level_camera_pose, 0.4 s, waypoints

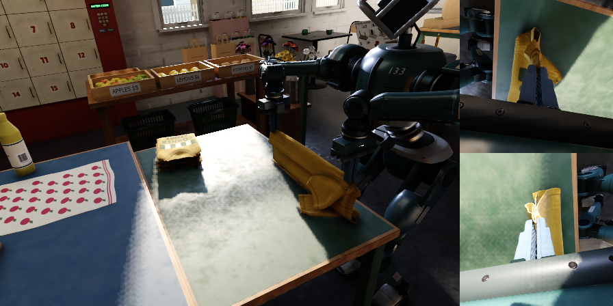R 137 469 1051, 0 100 0, 90 0 43, 4. L 298 470 698, 0 100 -1, -91 -1 -43, 4. Base. Camera 618, -3 47 88, 100 7 0
R534617513500600500590500543004 L574618424500600499409499457004 B500500500

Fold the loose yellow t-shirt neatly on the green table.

R540612515500600500590500543006 L580612427500600499409500457000
